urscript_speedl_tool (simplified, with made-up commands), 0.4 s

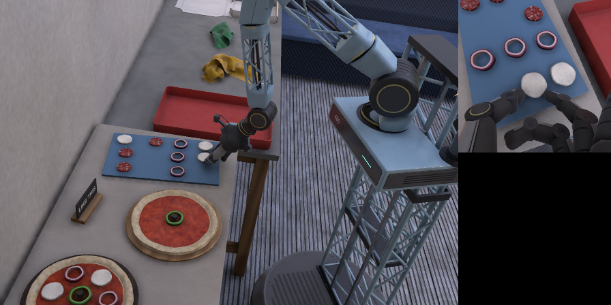R 76 1123 1385, -50 84 20, 39 1 92, 35, tips 0 -30 176, 30 128 154, 0 29 178, -30 -25 119. Camera 1162, 7 62 78, 99 -12 0

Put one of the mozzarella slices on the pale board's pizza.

speedl(in_tool([0.038, 0.000, 0.026, 0.00, 0.00, 0.00]), a=5)
rq_move(198)
set_thumb([0.000, 0.003, 0.000])
set_index([0.000, 0.000, 0.000])
set_middle([0.000, 0.000, 0.000])
set_ring([0.000, 0.000, 0.000])
